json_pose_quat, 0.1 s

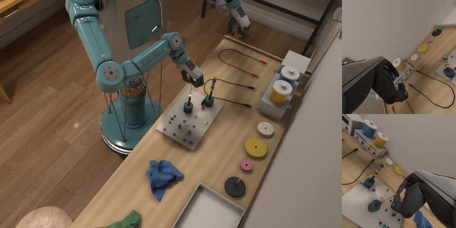R 440 -38 196, 0 0 -100, 99 14 0, 3, tips 19 33 106, 19 58 108, 7 44 65. L 459 231 304, 0 0 -100, -100 0 0, 12, tips 17 -28 107, 18 -66 108, 6 -43 74. Base. Camera 891 -759 1133, -36 47 -81, 75 66 5
{"right": {"position": [0.440, -0.038, 0.196], "rotation": [0.000, -0.656, -0.755, -0.003], "gripper": 0.003, "thumb": [0.019, 0.033, 0.106], "index": [0.019, 0.058, 0.108], "middle": [0.007, 0.044, 0.065]}, "left": {"position": [0.459, 0.231, 0.304], "rotation": [0.000, 0.708, -0.707, 0.000], "gripper": 0.012, "thumb": [0.017, -0.028, 0.107], "index": [0.018, -0.066, 0.108], "middle": [0.006, -0.043, 0.074]}, "base": [0.000, 0.000, 0.000]}

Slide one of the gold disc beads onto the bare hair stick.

{"right": {"position": [0.440, -0.038, 0.190], "gripper": 0.000, "thumb": [0.019, 0.035, 0.106], "index": [0.019, 0.056, 0.106]}, "left": {"thumb": [0.017, -0.027, 0.106], "index": [0.018, -0.066, 0.107], "middle": [0.006, -0.043, 0.075]}}
